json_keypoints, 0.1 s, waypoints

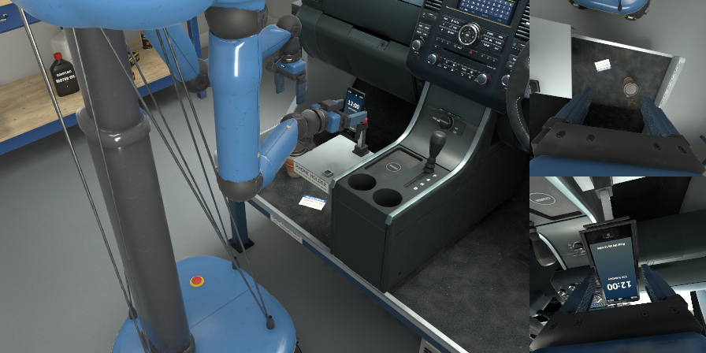R 538 -99 175, 98 -1 -19, 1 100 0, 80. L 527 151 131, 0 0 -100, 0 100 0, 88. Base. Camera -523 -1055 1051, 48 62 -61, 77 -64 -5
{"right": {"points": [420.5, -97.9, 197.6, 538.0, -148.9, 175.3, 538.7, -48.6, 174.9]}, "left": {"points": [527.6, 150.6, 250.9, 527.3, 204.6, 131.0, 526.8, 97.0, 130.8]}, "base": [0.0, 0.0, 0.000]}

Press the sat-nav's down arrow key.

{"right": {"points": [413.6, -97.8, 200.5, 530.6, -149.3, 176.6, 531.9, -49.0, 177.0]}, "left": {"points": [526.8, 150.3, 250.5, 527.1, 203.9, 130.4, 526.7, 96.2, 130.6]}, "base": [-0.5, -0.6, 0.000]}
